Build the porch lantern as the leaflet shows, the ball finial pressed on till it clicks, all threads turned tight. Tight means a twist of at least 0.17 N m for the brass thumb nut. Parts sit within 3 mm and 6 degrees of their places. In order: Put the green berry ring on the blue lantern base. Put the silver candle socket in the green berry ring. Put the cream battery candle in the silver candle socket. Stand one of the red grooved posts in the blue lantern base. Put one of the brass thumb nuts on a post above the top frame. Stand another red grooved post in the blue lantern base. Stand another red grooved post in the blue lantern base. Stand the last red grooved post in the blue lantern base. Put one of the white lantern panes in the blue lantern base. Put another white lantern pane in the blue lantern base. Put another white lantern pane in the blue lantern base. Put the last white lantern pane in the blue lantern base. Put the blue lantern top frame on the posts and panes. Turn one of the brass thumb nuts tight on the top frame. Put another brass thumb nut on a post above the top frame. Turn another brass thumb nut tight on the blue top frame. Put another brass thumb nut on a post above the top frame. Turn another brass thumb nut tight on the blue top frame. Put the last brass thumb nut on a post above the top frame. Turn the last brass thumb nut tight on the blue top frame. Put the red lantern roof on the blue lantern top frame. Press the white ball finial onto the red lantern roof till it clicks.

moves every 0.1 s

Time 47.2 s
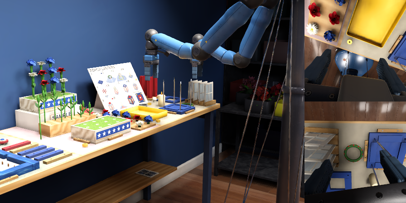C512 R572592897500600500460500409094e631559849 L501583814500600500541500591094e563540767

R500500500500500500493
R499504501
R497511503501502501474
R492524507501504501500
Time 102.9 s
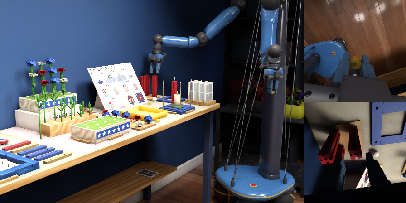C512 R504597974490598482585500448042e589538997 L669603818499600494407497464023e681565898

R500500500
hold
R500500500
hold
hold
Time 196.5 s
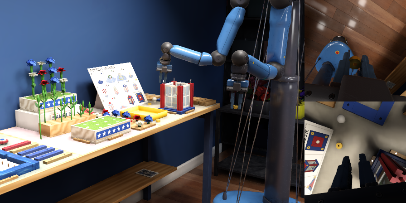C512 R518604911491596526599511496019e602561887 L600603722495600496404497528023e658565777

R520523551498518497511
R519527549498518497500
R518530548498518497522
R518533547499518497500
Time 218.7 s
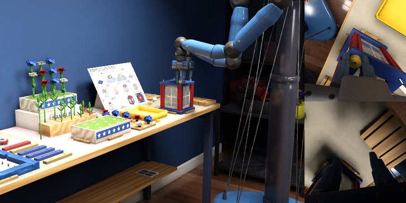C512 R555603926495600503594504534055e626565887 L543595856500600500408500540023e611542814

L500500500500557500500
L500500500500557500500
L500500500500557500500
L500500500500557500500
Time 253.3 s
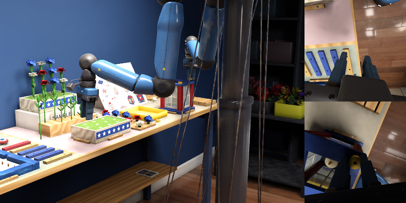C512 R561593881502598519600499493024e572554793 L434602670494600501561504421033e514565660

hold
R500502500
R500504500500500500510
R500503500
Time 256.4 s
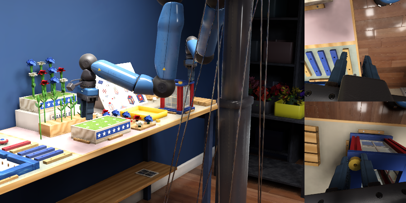C512 R561595881500600500455500411024e571548802 L435602670494600501561504421033e514565660

R499502500499558500500
R499502500499558500500
R499502501500558500500
R499502501500557501500
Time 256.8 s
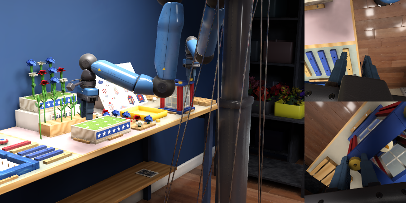C512 R561595881500600500403500477024e571548803 L434602670494600501561504421033e514565660

R499502501500558501500
R500502501500558500500
R500502501500558500500
R500502501500558500500
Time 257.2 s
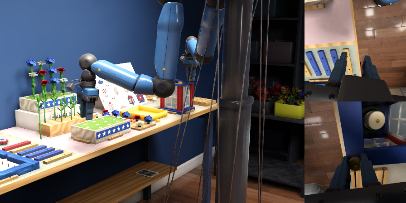C512 R561595881500600500420500560024e571548803 L434602670494600501561504421033e514565660

R500502501500558500500
R500502500500558500500
R500502500500558500500
R500502500500558500500
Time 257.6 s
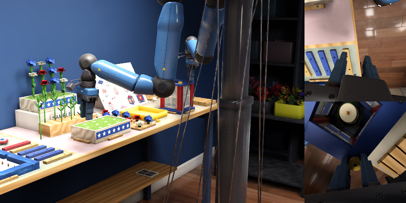C512 R560595881500600500484500599024e571548803 L434602670494600501561504421033e514565660

R500502500500557500500
R500502500500553501510
R500502500500534501508
R500502500500512500500
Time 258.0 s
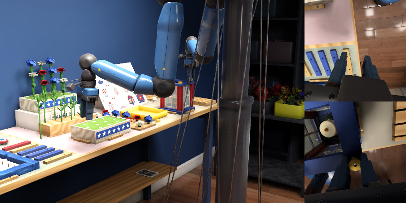C512 R560595881499600500559500581024e571548803 L434602670494600501561504421033e514565660

hold
hold
hold
R501499500500497500500
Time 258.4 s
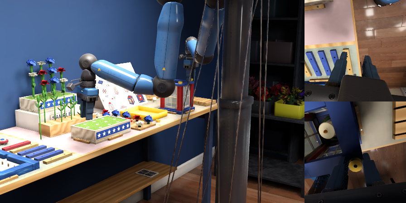C512 R560596881500600500562500578032e571549802 L434602670494600501561504421033e514565660

R501498499500476500500
R500497500500454500500
R500498500500445500500
R500499500500443500500
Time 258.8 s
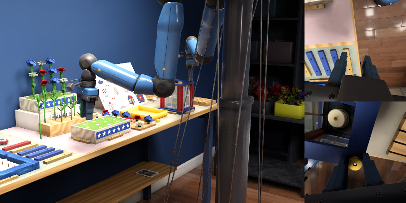C512 R561595881500600500510500599032e571548803 L434602670494600501561504421033e514565660

R500500500500443500500
R500500500500443500500
R500500500500443500500
R500500499500443500500
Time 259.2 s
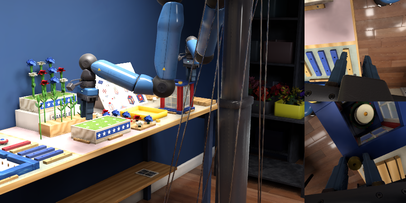C512 R561595881500600500430500572032e571548803 L434602670494600501561504421033e514565660

R500499499500443500500
R500499500500443500500
R500500500500443500500
R500500500500443500500
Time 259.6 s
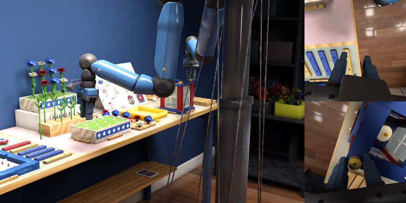C512 R560595881500600500400500493032e571548803 L434602670494600501561504421033e514565660

R500500500500443500500
R500500500500443500500
R501500500500442500500
R501499500501443500500
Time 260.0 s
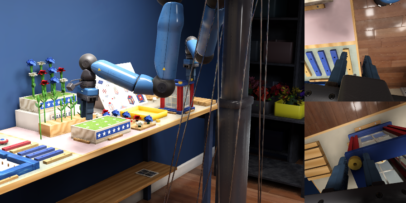C512 R561595881500600500442500419032e571548803 L434602670494600501561504421033e514565660

R500499500501443500500
R500500499500443500500
R500500500500443500500
R500500500500443500500
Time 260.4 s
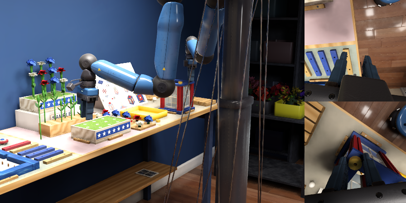C512 R561595881500600500525500403032e571548803 L434602670494600501561504421033e514565660

R500500500500443500500
R500500500500443500500
R500499500500443500500
R500499500500447500500
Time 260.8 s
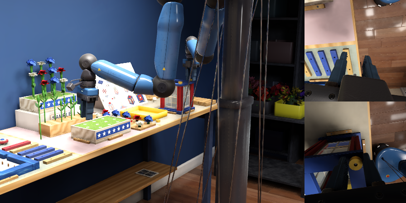C512 R561595881500600500590500456032e571548803 L434602670494600501561504421033e514565660

R500500499500467500500
hold
R500500500500498500500
hold
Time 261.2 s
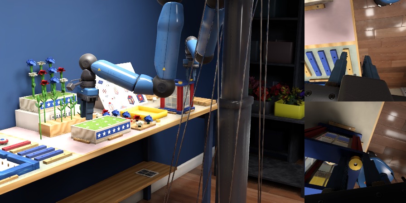C512 R560595881500600500599500485032e571548803 L434602670494600501561504421033e514565660

hold
R500500500500501500469
hold
hold
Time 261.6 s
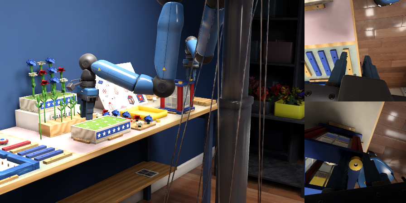C512 R560595881500600500599500484032e571548803 L434602670494600501561504421033e514565660

hold
hold
hold
R500499499500503500500
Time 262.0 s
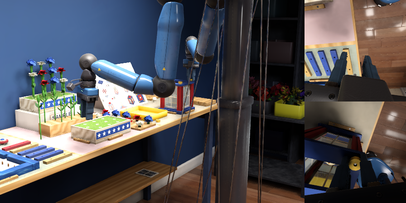C512 R561595881500600500599500484022e571548803 L435602670494600501561504421033e514565660

R500499499500524500500
R500499499500546500500
R500499500500555500500
R500499500500557500500
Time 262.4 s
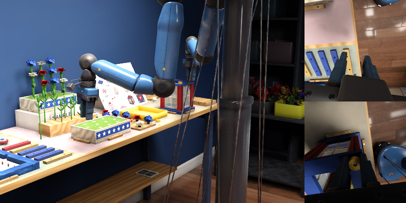C512 R561595881500600500581500441022e571548803 L434602670494600500561504421033e514565660

R500499500500557500500
R499499500500557500500
R499499500500557500500
R499499500500557500500
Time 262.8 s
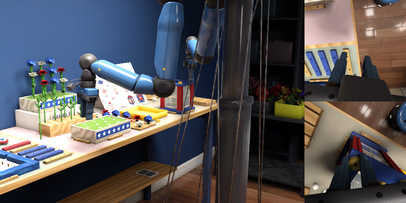C512 R561595881500600500496500400022e571548803 L435602670494600501561504421033e514565660

R500499500500557500500
R500499500500557500500
R500499500500557500500
R499499500500557500500
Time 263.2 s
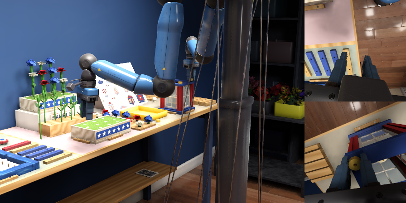C512 R561595881500600500421500438022e571548802 L434602670494600501561504421033e514565660

R500499500500558500500
R500499500500557500500
R500499500500557500500
R500499500500557500500
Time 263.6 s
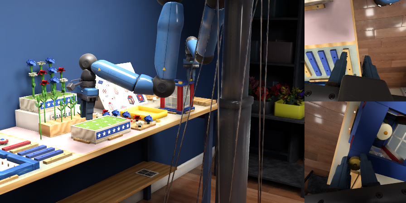C512 R561595881500600500402500521022e571549802 L434602670494600501561504421033e514565660

R500499500499557500500
R500499500500558500500
R500499500500558500500
R500499500500557501500
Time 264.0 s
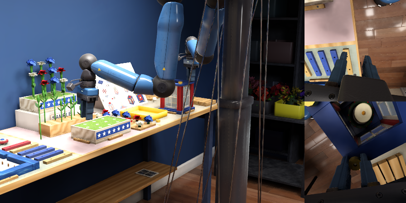C512 R561595881500600500444500583022e571548803 L434602670494600501561504421033e514565660

R500499500500557500500
R500499500500557500500
R500499500500557500500
R500499500500553500510
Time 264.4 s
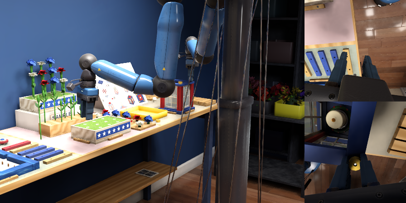C512 R561595881500600500527500596022e571548803 L434602670494600501561504421033e514565660

R500499500500533500509
hold
R500499500500502501500
R500500499
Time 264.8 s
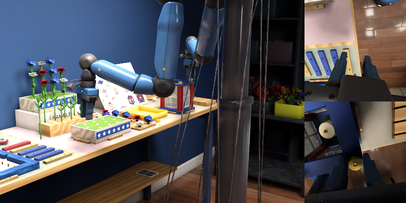C512 R560595881500600500563500578032e571548803 L434602670494600501561504421033e514565660

hold
R500500500500496499500
R500500500500475499500
R500500500500454500500
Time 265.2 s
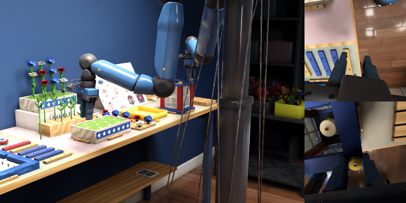C512 R560595881500600500550500587031e571548803 L434602670494600501561504421033e514565660

R500500499500445500500
R501499499500443500500
R500499500500443500500
R500500500500443500500
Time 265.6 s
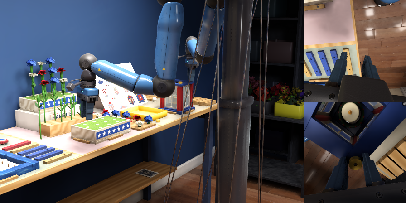C512 R561595881500600500467500595031e571548803 L434602670494600501561504421033e514565660

R500500500500443500500
R500500500500443500500
R500499500500443500500
R500500500500443500500
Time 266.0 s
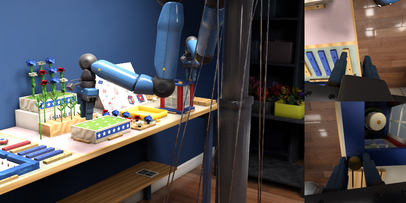C512 R560595881500600500407500536031e571548803 L434602670494600501561504421033e514565660

R500500500500443500500
R500500500500442500500
R500499500500442500500
R500499500500443500500
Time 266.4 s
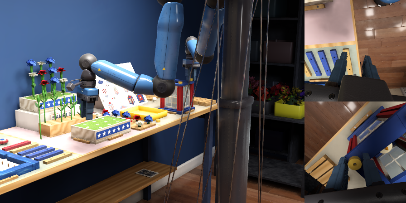C512 R560595881500600500413500451031e571548803 L434602670494600501561504421033e514565660

R501500500500443500500
R501500499500443500500
R500500499501443500500
R500500500501443500500
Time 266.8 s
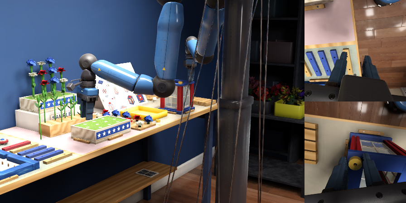C512 R561595881500600500481500402031e571549802 L434602670494600501561504421033e514565660

R500499500500443500500
R500499500500443500500
R500500500500443500500
R500500500500443500500
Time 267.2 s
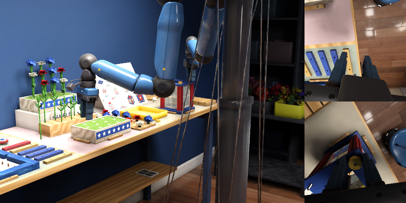C512 R561595881500600500563500422031e571548803 L434602670494600501561504421033e514565660

R500500500500443500500
R500500500501447500469
R500499500501467500500
R500499499500488500500
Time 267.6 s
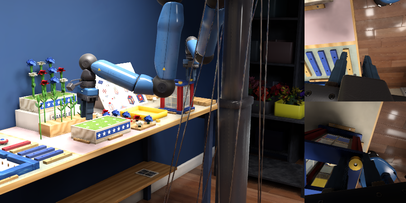C512 R561595881500600500599500483031e571548803 L434602670494600501561504421033e514565660

hold
R500500500
hold
R500500500500504500500
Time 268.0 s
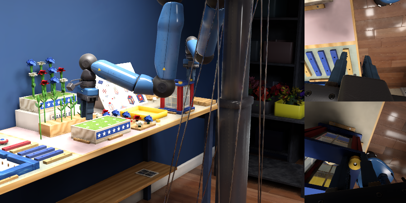C512 R561595881500600500599500485024e571548803 L434602670494600501561504421033e514565660

R500500500500525500500
R500500500500546500500
R500500500500555500500
R500500500500557500500
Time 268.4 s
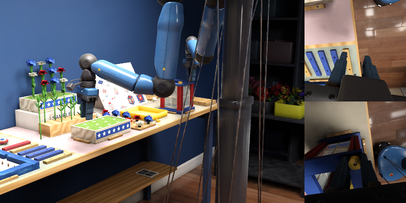C512 R561595881500600500574500433024e571548802 L434602670494600501561504421033e514565660

R500500500500557500500
R500500500500557500500
R500500500500557500500
R500500500500557500500
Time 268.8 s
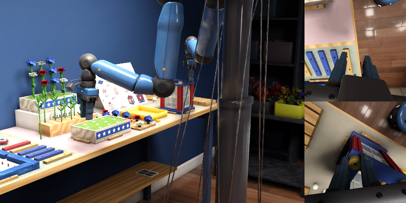C512 R560595881500600500497500400024e571548803 L434602670494600501561504421033e514565660

R500500500500557501500
R500500500500557501500
R500500499499558500500
R500500499499558500500
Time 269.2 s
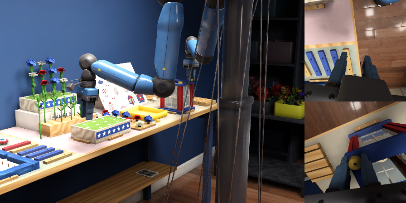C512 R561595881500600500421500439024e571548803 L434602670494600501561504421033e514565660

R500500499499557501500
R500500499500557501500
R500500499500557500500
R500500499500557500500
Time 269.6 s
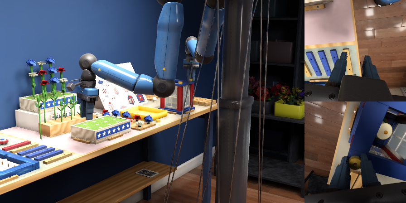C512 R561595881500600500402500521024e571548803 L434602670494600501561504421033e514565660

R500500499500557501500
R500500499500557501500
R499500499500557500500
R499500499500557500500
